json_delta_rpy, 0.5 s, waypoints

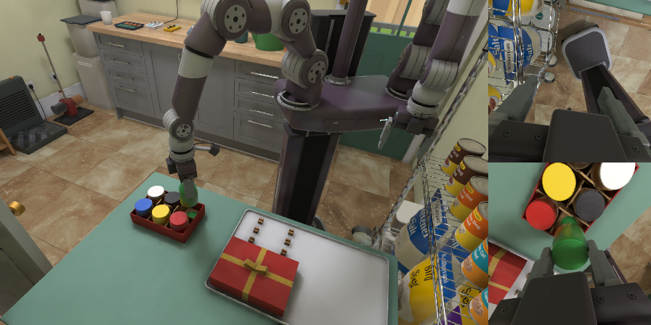R 182 -551 143, -1 1 -100, -98 -20 0, 52. L 252 67 277, -1 0 -100, -56 -83 0, 94. Base. Camera 794 -519 738, -75 17 -64, 19 98 4

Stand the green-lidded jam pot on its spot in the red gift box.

{"right": {"position": {"x": -0.1, "y": 0.2, "z": -19.7}, "rotation": {"roll": -0.2, "pitch": 0.0, "yaw": 0.0}, "grip": 0.45}, "left": {"position": {"x": 0.0, "y": 0.2, "z": 0.0}}, "base": {"forward": 0.0, "left": 0.1, "turn_left": 0.0}}
